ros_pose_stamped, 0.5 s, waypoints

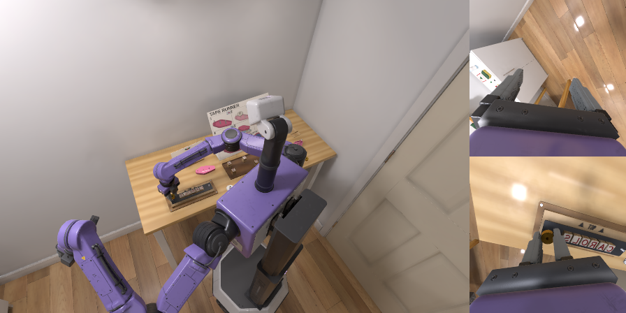R 459 161 71, 0 0 -100, 10 -99 0, 25. L 359 589 285, 26 31 -91, -88 -32 -36, 94. Base. Camera -181 445 1142, 42 -50 -76, -73 -68 4
right_pose: {position: {x: 0.4586, y: 0.1609, z: 0.0708}, orientation: {x: 0.999, y: 0.050, z: 0.000, w: 0.001}}
right_gripper: {position: 0.0248}
left_pose: {position: {x: 0.3587, y: 0.5888, z: 0.2850}, orientation: {x: -0.812, y: 0.545, z: -0.023, w: 0.206}}
left_gripper: {position: 0.0940}
base: {forward: 0.0000, left: 0.0000, turn_left: 0.000}

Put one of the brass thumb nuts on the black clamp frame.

right_pose: {position: {x: 0.4583, y: 0.1617, z: 0.0544}, orientation: {x: 0.999, y: 0.050, z: 0.001, w: 0.000}}
right_gripper: {position: 0.0000}
left_pose: {position: {x: 0.3587, y: 0.5888, z: 0.2851}, orientation: {x: -0.812, y: 0.545, z: -0.023, w: 0.206}}
base: {forward: -0.0001, left: 0.0000, turn_left: 0.000}
